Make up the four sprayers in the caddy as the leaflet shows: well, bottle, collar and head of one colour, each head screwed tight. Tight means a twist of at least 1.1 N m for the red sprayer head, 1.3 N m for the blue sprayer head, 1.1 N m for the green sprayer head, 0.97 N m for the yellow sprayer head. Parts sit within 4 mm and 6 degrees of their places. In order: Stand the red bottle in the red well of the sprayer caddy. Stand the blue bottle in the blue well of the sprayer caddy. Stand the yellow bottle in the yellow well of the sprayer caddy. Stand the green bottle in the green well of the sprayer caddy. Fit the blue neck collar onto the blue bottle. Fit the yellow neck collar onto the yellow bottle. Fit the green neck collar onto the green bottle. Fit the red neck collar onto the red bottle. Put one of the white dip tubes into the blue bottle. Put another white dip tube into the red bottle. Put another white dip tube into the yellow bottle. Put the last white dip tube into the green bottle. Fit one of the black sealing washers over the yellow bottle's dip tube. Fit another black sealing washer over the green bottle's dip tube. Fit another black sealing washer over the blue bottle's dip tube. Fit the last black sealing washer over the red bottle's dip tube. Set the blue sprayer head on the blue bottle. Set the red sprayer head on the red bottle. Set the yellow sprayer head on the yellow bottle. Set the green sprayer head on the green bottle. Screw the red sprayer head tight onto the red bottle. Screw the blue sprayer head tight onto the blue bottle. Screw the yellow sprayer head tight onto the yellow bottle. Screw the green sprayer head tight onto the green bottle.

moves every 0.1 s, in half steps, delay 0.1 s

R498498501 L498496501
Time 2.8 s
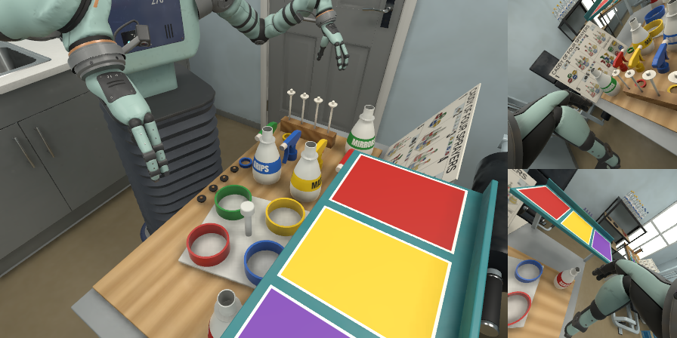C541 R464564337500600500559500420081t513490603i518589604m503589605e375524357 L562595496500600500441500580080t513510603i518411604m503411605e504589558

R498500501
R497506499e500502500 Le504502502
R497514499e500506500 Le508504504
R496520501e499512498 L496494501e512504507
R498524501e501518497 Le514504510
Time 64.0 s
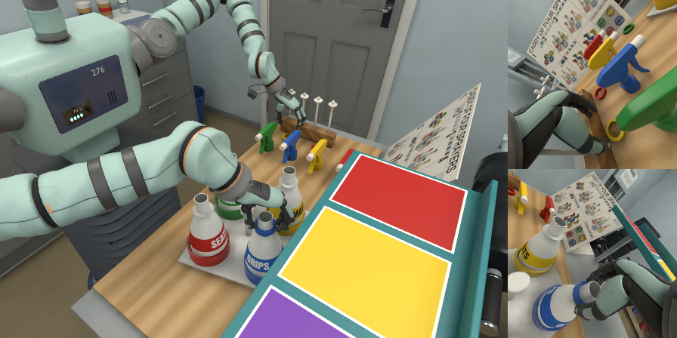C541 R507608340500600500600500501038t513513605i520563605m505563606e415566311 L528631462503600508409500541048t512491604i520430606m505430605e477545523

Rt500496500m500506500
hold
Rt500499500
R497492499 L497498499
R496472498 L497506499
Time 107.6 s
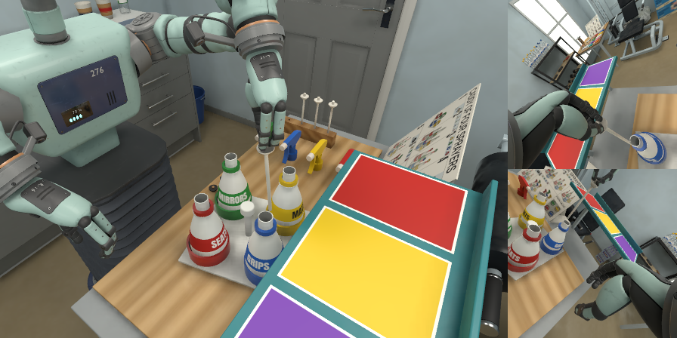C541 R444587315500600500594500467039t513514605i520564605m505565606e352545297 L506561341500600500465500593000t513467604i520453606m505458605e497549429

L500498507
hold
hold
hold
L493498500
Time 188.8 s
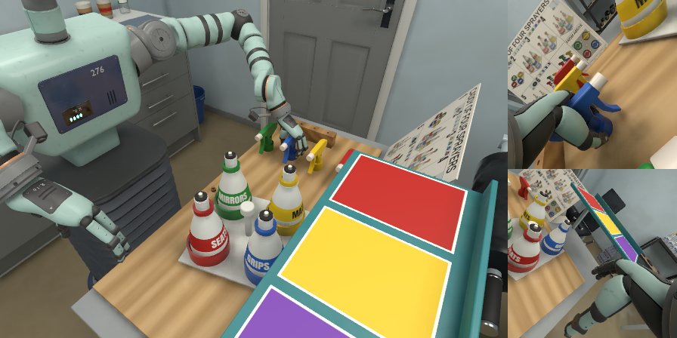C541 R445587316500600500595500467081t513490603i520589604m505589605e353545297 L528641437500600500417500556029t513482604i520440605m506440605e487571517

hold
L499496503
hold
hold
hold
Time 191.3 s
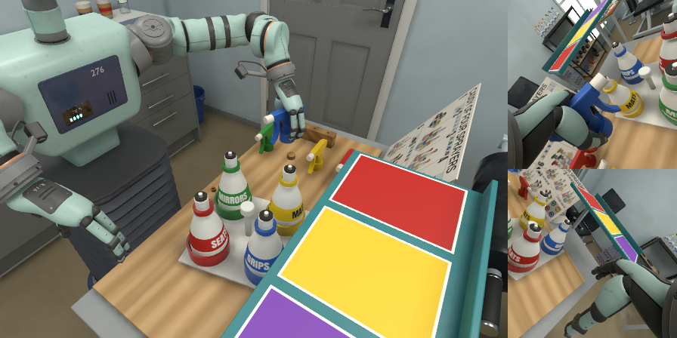C541 R445587316500600500595500467081t513490603i520589604m505589605e353545297 L520596397500600501449499586029t511482604i520440605m506440605e503567492

L476460406497532499500
L475464404497532499500
L475466404497532499500
L476470403497532499500t502487497
L476476403499532498500
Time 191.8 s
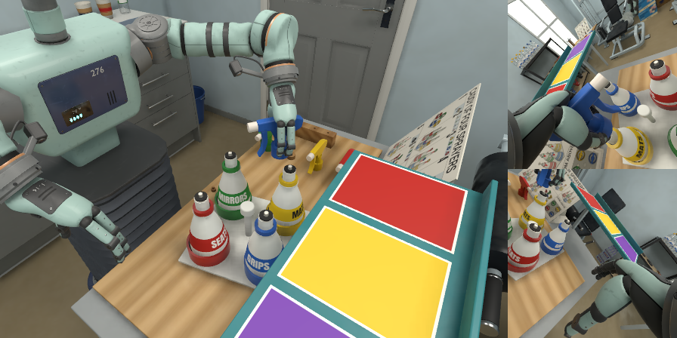C541 R445587315500600500595500467081t513490603i520589604m505589605e353545297 L513586370500600500478499598029t511482604i520441605m506440605e507566465

L475486401499534498500
L476496403497532499500
L481514417497524499500
L486528435497516499500
L491532465497508499500
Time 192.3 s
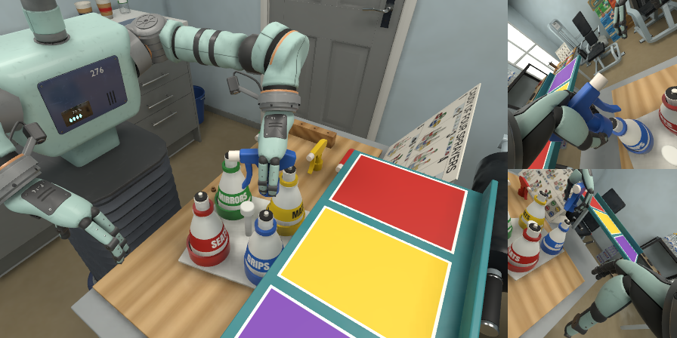C541 R445587315500600500595500467081t513490603i520589604m505589605e353545297 L507586344500600501506499600029t512482604i520440605m506440605e502566437

L498530489
L501518502
hold
hold
hold
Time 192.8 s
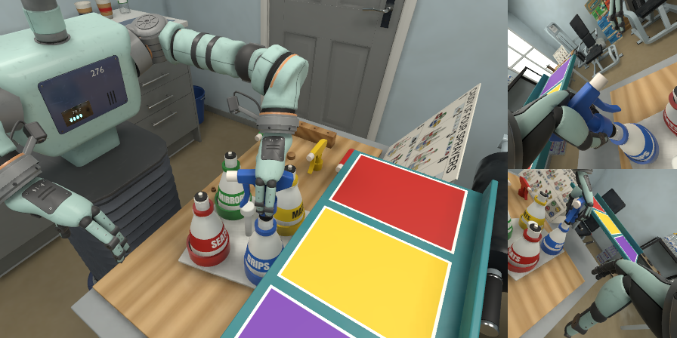C541 R445587316500600500595500468081t513490603i520589604m505589605e352545297 L507592340500600500508500600029t512482604i520440605m506440605e500569432

hold
hold
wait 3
L499496506
hold
hold
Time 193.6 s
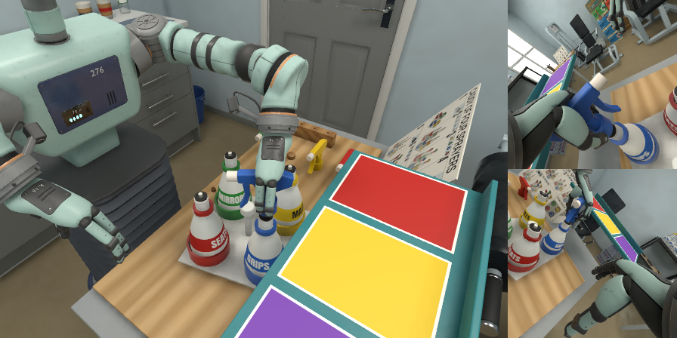C541 R445587315500600500595500467081t513490603i520589604m505589605e352545297 L507592341500600500508500600029t512482604i520440605m506440605e500569433

Lt502486497m499506498
hold
hold
hold
hold
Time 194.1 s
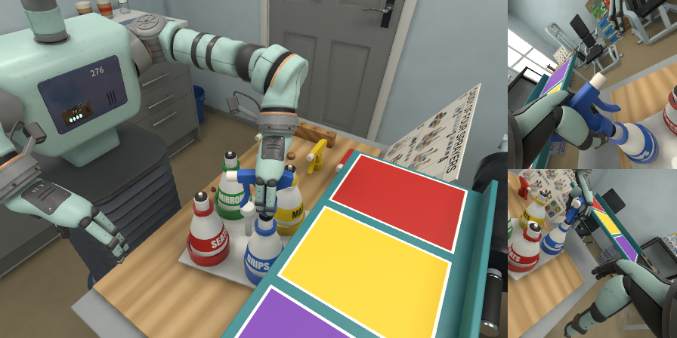C541 R445587315500600500595500467081t513490603i520589604m505589605e352545297 L507592341500600500508500600029t512482604i520441605m505440605e500569433

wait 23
Lt500487497
hold
hold
hold
hold
hold
hold
L498504504
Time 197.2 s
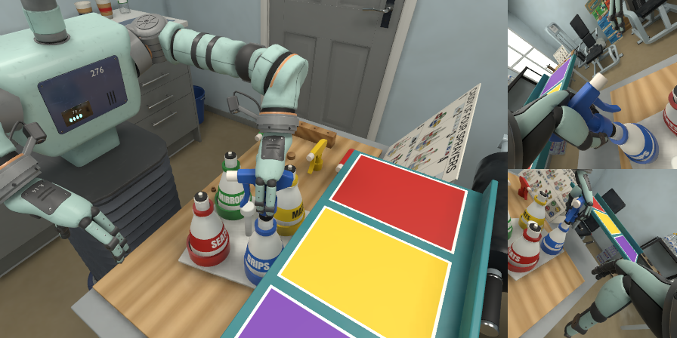C541 R445587315500600500595500467081t513490603i520589604m505589605e352545297 L507592341500600500508500600029t512482604i520441605m505440605e500569433

L496510505
L498512504
L499514503
hold
L498500504
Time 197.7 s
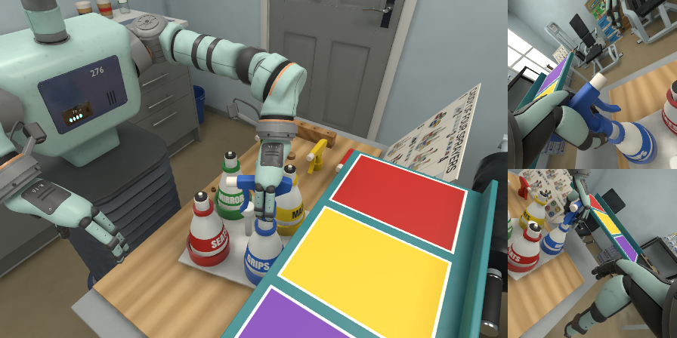C541 R445587315500600500595500467081t513490603i520589604m505589605e352545297 L506595341500600500508500600029t512482604i520441605m505440605e500571433

hold
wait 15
L499498503
L499500503
L499502503
L499506503
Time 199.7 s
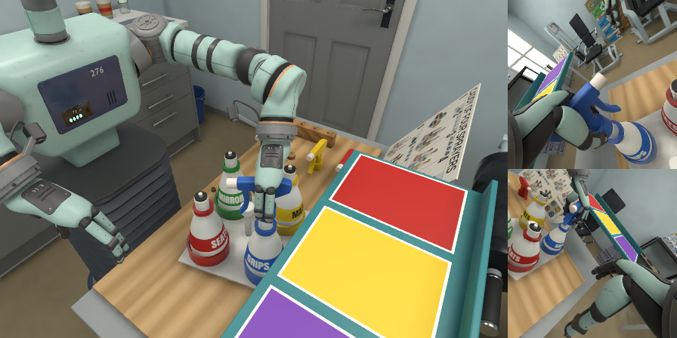C541 R445587315500600500595500467081t513490603i520589604m505589605e352545297 L506596341500600500508500600029t512482604i520441605m505440605e500572433

L499508503
L498508504
L498508504
L499508503
L499506503
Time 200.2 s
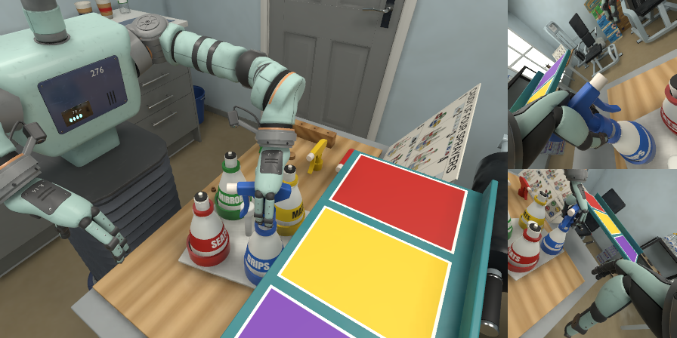C541 R445587315500600500595500467081t513490603i520589604m505589605e352545297 L506599341500600500508500600029t512482604i520441605m505440605e500574434

L499504503
hold
hold
hold
hold
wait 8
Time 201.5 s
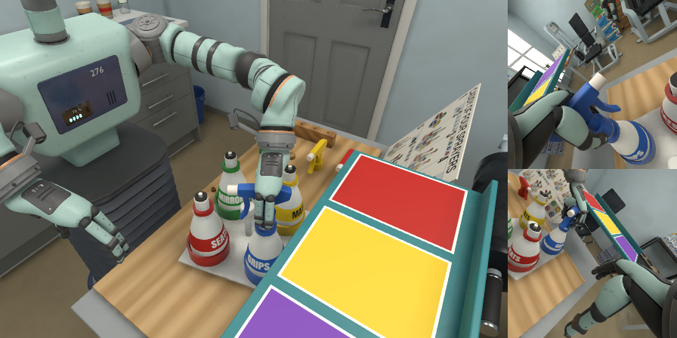C541 R445587315500600500595500467081t513490603i520589604m505589605e352545297 L506600341500600500508500600029t512482604i520441605m505440605e500574433

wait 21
L499496503
hold
L499498503
hold
Lt500492499i499504499m500503499
Lt500499500i500501500m500501500
Lt500501500i500499500m500499500
Lt500501500i500498500m500498500
Lt500501500i500497500m500497500
Lt500502500i500497500m500497500
Lt500506500i500493500m500494500
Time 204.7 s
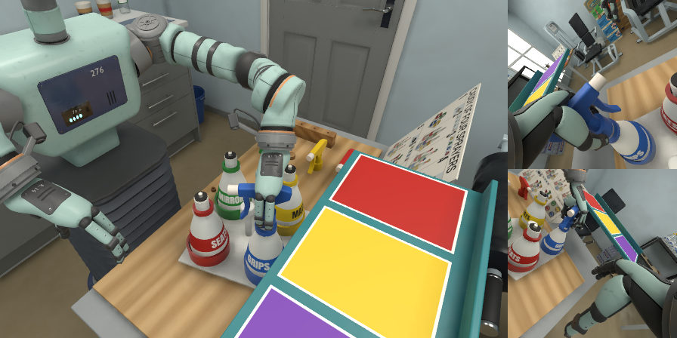C541 R445587315500600500595500467081t513490603i520589604m505589605e352545297 L506600340500600500508500600034t512485605i520438605m505438605e500574433

Lt501506500
Lt501504500
Lt501501500
L498488504
L498468504
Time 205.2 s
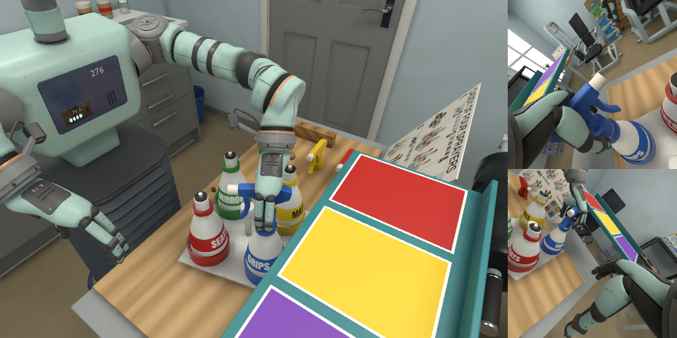C541 R445587315500600500595500467081t513490603i520589604m505589605e352545297 L506600340500600500508500600045t513490605i520432605m505432605e500574433

L499442506
L501414504
L506402513500498500500
L524414537500490500500
L545440561500480500500
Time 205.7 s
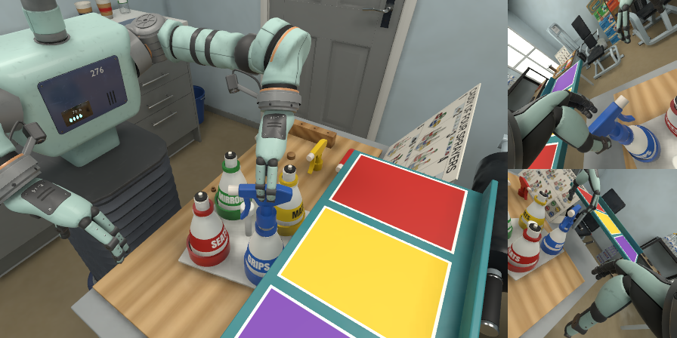C541 R445587315500600500595500467081t513490603i520589604m505589605e352545297 L508580342500600500507500600045t513490605i520432605m505432605e500564432

L560476580500470500500
L565504587500464500500
L565522587500464500500
L563530583500464500500
L561534582500466500500
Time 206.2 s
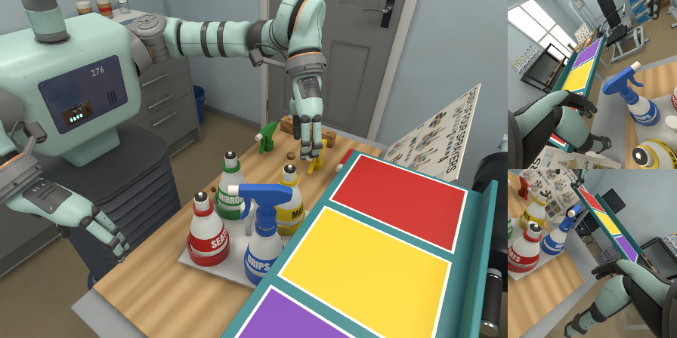C541 R445587316500600500595500468081t513490603i520589604m505589605e352545297 L525579364500600499476501597045t513490605i520432605m505432605e506562452

L560540580503466501500
L560544580503466501500
L559546578500466500500
L556548578500466500500
L555550576500468500500
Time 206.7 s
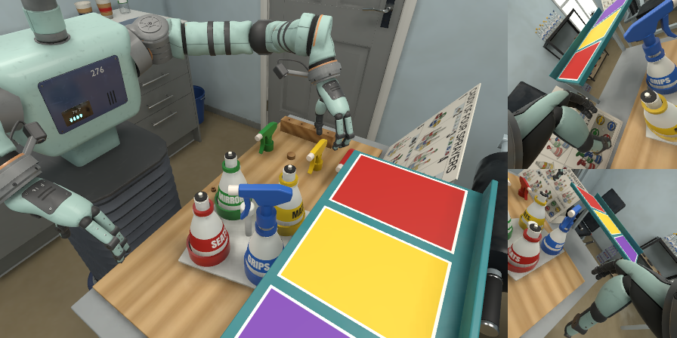C541 R445587316500600500595500468081t513490603i520589604m505589605e352545297 L542592386500600500446500584045t513490605i520432605m505432605e507567472

L556552573502468499500
L555554572502468499500
L552558571500470500500
L550560568500472500500
L543558558502478499500
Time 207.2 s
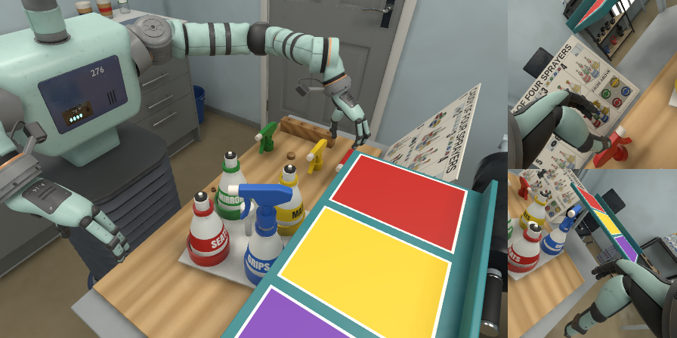C541 R445587316500600500595500468081t513490603i520589604m505589605e352545297 L557608406499600500423500564045t513490605i520432605m505432605e505572485

L532552544501484497500
L517540525
L505526511500498500500
L499512503
hold
